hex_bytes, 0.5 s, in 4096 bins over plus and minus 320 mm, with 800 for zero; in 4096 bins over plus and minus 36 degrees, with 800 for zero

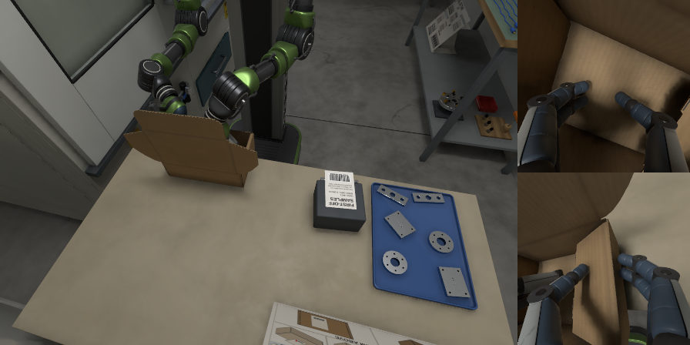R -282 610 535, 4 68 -73, -94 27 20, 42, tips 0 -30 145, 12 28 146, -12 29 146. L -145 652 514, 7 98 -20, -99 5 -10, 37, tips 0 25 144, 12 -29 146, -12 -29 146. Base. Camera 1472, -4 82 58, 100 4 0

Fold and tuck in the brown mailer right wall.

7BE806840670809675B9B8007F68068008008008007F98038007FE800800800800AA1800800800800800800800800800800800800
